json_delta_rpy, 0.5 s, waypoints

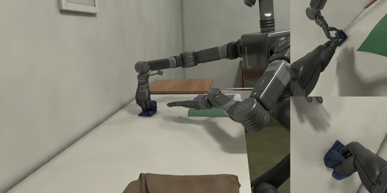R 584 -272 830, -19 -51 -84, 29 79 -54, 20, tips 16 27 124, 22 62 126, 4 63 125, -13 57 122, -28 58 110. L 420 -65 796, 41 -26 -87, -61 64 -48, 30, tips 55 -104 74, 26 -144 97, 4 -154 102, -18 -145 97, -40 -123 85. Base. Camera 670 1323 1227, -4 -98 -21, -100 6 -7

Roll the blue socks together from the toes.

{"right": {"position": {"x": 4.9, "y": 10.7, "z": -8.4}, "rotation": {"roll": -9.2, "pitch": 3.1, "yaw": 0.1}, "grip": 0.06, "thumb": {"thumb_x": -1.1, "thumb_y": 4.6, "thumb_z": -0.9}, "index": {"index_x": -0.2, "index_y": -2.8, "index_z": -1.3}, "middle": {"middle_x": 0.0, "middle_y": -0.8, "middle_z": 0.5}, "ring": {"ring_x": 0.5, "ring_y": -0.4, "ring_z": -0.2}, "little": {"little_x": 0.1, "little_y": 0.0, "little_z": 0.0}}, "left": {"position": {"x": 0.1, "y": 0.3, "z": 0.0}, "thumb": {"thumb_x": 0.0, "thumb_y": 0.1, "thumb_z": 0.1}, "index": {"index_x": 0.1, "index_y": -0.1, "index_z": -0.1}, "middle": {"middle_x": 0.0, "middle_y": -0.1, "middle_z": -0.1}, "ring": {"ring_x": 0.1, "ring_y": 0.0, "ring_z": 0.0}, "little": {"little_x": 0.3, "little_y": 0.1, "little_z": -0.4}}, "base": {"forward": 0.1, "left": 0.1, "turn_left": 0.0}}
